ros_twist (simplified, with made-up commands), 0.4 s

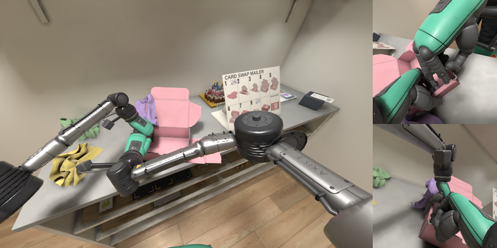R 487 154 81, 49 18 -85, 87 -15 47, 0, tips 21 44 80, 17 51 125, 6 44 74, -10 40 66, -22 39 60. L 543 144 39, 6 23 -97, 21 95 24, 12, tips 14 -27 126, 23 -53 123, 6 -55 123, -10 -52 120, -21 -42 51. Base. Head -6 33. Camera 146 -10 489, 75 -8 -66, -10 -99 1

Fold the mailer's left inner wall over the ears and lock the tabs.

right_twist: {linear: {x: 0.000, y: 0.000, z: 0.000}, angular: {x: 0.00, y: 0.00, z: 0.00}}
right_gripper: {position: 0.000}
right_thumb: {thumb_x: 0.000, thumb_y: 0.000, thumb_z: 0.000}
right_index: {index_x: 0.000, index_y: 0.000, index_z: 0.000}
right_middle: {middle_x: 0.000, middle_y: 0.000, middle_z: 0.000}
right_ring: {ring_x: 0.000, ring_y: 0.000, ring_z: 0.000}
right_little: {little_x: 0.000, little_y: 0.000, little_z: 0.000}
left_twist: {linear: {x: 0.000, y: 0.013, z: -0.005}, angular: {x: 0.00, y: 0.00, z: 0.00}}
left_gripper: {position: 0.000}
left_thumb: {thumb_x: 0.000, thumb_y: 0.000, thumb_z: 0.000}
left_index: {index_x: -0.004, index_y: 0.006, index_z: -0.005}
left_middle: {middle_x: -0.001, middle_y: 0.011, middle_z: -0.009}
left_ring: {ring_x: 0.001, ring_y: 0.016, ring_z: -0.006}
left_little: {little_x: 0.000, little_y: 0.000, little_z: 0.000}
cmd_vel: {linear: {x: 0.000, y: 0.000}, angular: {z: 0.000}}
head: {pan: 0.00, tilt: 0.00}
